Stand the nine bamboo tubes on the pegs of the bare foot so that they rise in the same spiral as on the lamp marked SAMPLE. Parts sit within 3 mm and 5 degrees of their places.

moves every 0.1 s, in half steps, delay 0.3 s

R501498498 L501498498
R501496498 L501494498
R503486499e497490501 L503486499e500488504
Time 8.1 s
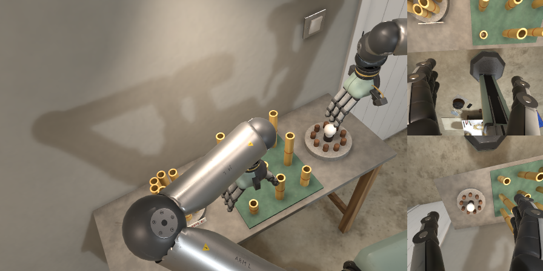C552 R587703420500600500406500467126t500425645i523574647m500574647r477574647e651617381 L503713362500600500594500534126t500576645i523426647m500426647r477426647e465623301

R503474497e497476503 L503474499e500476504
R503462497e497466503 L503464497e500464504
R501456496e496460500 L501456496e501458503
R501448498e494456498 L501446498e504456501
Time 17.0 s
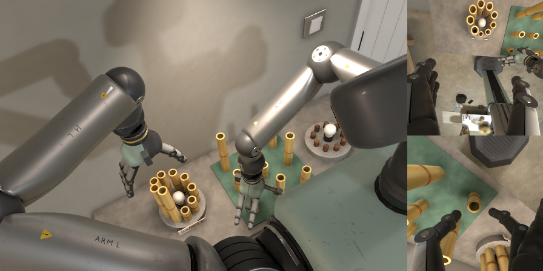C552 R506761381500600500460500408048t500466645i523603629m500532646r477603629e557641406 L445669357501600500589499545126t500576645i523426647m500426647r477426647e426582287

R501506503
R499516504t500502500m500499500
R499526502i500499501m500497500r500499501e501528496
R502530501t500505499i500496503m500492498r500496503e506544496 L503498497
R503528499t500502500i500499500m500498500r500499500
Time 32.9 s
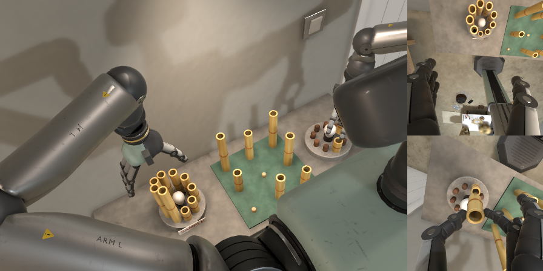C552 R594735440500600500446500416026t500478645i523577645m500521646r477577645e650629407 L446669357501600500589499545126t500576645i523426647m500426647r477426647e426582287

R509534505502468501500
R502530501502470501500
R497524497503476499500
R496520494503480499500
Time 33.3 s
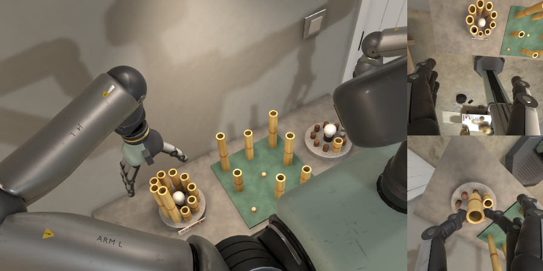C552 R600744443500600500470500404026t500478645i523577645m500521646r477577645e651632406 L446669357501600500589499545126t500576645i523426647m500426647r477426647e426582287

R495516496502484501500
R495510496500488500500
R498506495500492500500
R499502497
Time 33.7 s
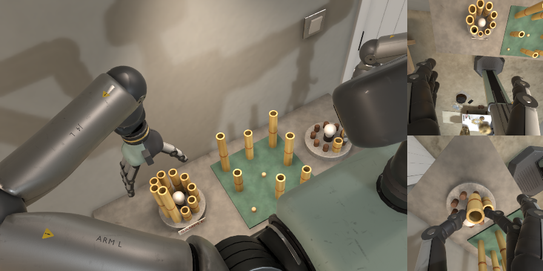C552 R599749443500600501486501401026t500478645i523577645m500521646r477577645e649634407 L446669357501600500589499545126t500576645i523426647m500426647r477426647e426582287

hold
hold
hold
hold
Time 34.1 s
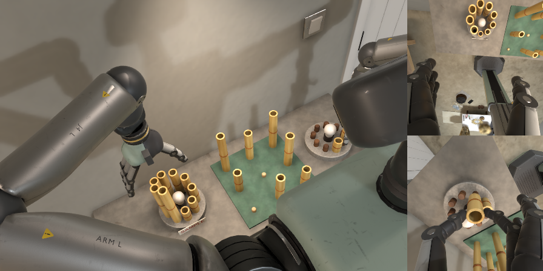C552 R599750443500600501490500401026t500478645i523577645m500521646r477577645e648634408 L446669357501600500589499545126t500576645i523426647m500426647r477426647e426582287

hold
R497498497
hold
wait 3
R500502496
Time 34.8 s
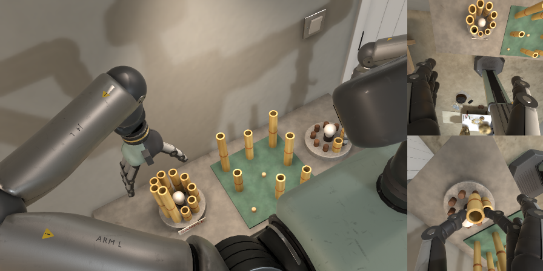C552 R598750443500600501490501401026t500478645i523577645m500521646r477577645e648634408 L446669357501600500589499545126t500576645i523426647m500426647r477426647e426582287

R500506494
R501508496
R501510496
R500510496
R499508497
R501508498
